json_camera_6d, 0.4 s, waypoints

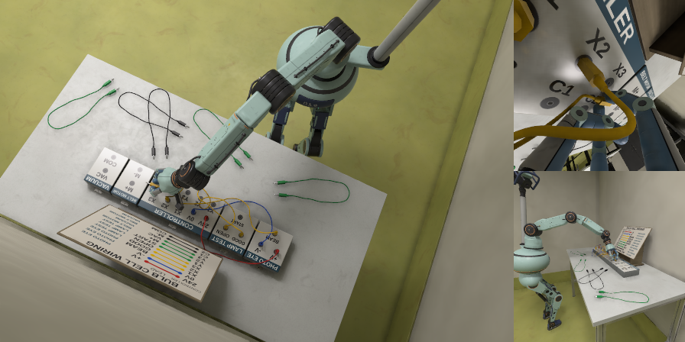R -350 48 1496, -64 14 76, -75 -31 -58, 20, tips 0 28 102, 15 9 146, -8 4 142. Base. Camera 1531, 11 -30 -95
{"arm": {"position": [-0.350, 0.048, 1.496], "rotation": [-0.159, 0.940, -0.302, -0.755, -0.313, -0.577], "gripper": 0.020, "thumb": [0.000, 0.028, 0.102], "index": [0.015, 0.009, 0.146], "middle": [-0.008, 0.004, 0.142]}, "base": [0.000, 0.000, 0.000]}

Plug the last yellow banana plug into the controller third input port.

{"arm": {"position": [-0.351, 0.049, 1.498], "rotation": [-0.159, 0.940, -0.301, -0.756, -0.312, -0.576], "gripper": 0.003, "thumb": [0.000, 0.028, 0.100], "index": [0.004, 0.002, 0.139], "middle": [0.001, 0.002, 0.137]}, "base": [0.000, 0.000, 0.000]}
